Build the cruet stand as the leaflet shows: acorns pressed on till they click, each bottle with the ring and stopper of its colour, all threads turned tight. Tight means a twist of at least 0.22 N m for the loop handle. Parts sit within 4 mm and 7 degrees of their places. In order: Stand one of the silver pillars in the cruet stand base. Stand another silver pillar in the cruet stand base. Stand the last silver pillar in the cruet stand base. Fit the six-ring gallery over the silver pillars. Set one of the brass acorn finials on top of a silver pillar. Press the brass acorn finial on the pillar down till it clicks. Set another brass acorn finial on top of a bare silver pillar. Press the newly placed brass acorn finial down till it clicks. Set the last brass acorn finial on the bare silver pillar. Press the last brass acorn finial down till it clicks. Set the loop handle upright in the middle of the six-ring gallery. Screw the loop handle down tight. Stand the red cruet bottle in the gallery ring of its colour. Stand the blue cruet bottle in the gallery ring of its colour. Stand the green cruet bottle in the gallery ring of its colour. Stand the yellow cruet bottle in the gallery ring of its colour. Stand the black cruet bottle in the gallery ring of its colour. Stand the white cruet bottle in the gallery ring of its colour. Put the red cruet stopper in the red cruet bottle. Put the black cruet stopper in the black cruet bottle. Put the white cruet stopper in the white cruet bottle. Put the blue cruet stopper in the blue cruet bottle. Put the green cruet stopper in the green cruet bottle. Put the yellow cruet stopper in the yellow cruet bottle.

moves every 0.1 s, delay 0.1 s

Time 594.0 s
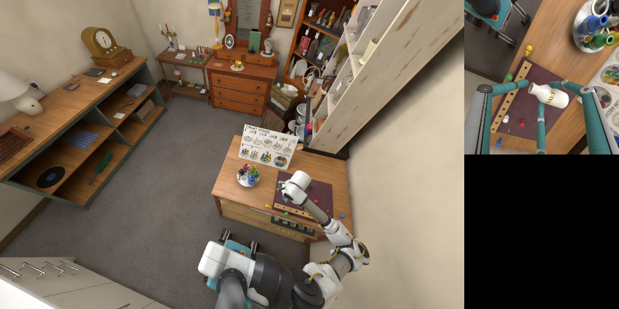C557 R584745342505599516530483594048t500460699i523512700m477512700e629702259

hold
hold
hold
hold
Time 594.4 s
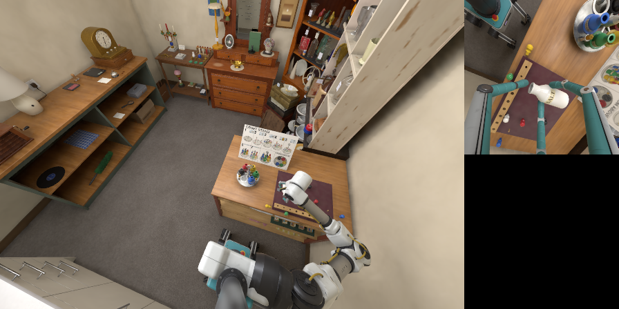C557 R584745342505599516530483594048t500460699i523512700m477512700e629702258

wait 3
R499489499e506489500
R500481500501502501500e510480499
R505484504503510509500e514482486
R510497508506520519500e513492468
R515512511507531531500e513502448
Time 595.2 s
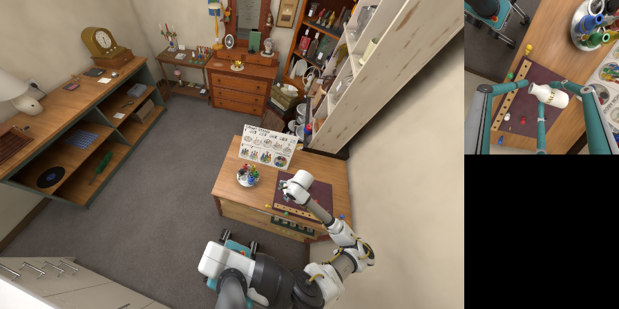C557 R585741342501598518536483592048t500460699i523512700m477512700e633698256

R518520512507537538500e509509440
R519523511504540542500e503514441
R518524511501540544500
R517525511497538546500
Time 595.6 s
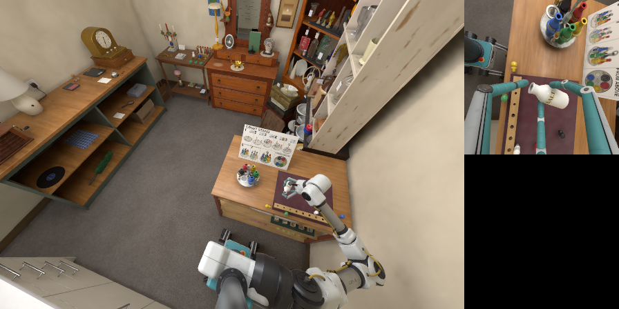C556 R589748348466589531577507564049t500460699i523512700m477512700e634702238

R516526511493536548500
R516526511490533549500
R515527511487530550500
R514528511484526551500
